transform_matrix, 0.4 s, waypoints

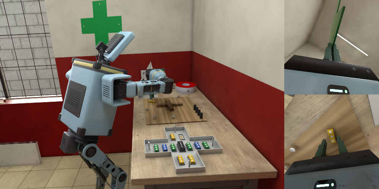R 506 -53 60, 0 -1 -100, 89 45 -1, 34. L 345 343 477, 7 3 100, -87 -49 8, 4. Base. Camera -624 -1240 635, 62 72 -32, 75 -66 -5
right matrix: -0.449 0.893 -0.002 0.506 0.893 0.449 -0.009 -0.053 -0.007 -0.006 -1.000 0.060; gripper: 0.034
left matrix: -0.494 -0.867 0.070 0.345 0.870 -0.493 0.034 0.343 0.004 0.078 0.997 0.477; gripper: 0.004
base: 0.000 0.000 0.000

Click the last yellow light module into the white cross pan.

right matrix: -0.456 0.890 0.002 0.506 0.890 0.456 0.000 -0.053 -0.001 0.002 -1.000 0.028
left matrix: -0.494 -0.867 0.070 0.345 0.869 -0.493 0.030 0.342 0.008 0.075 0.997 0.478; gripper: 0.000
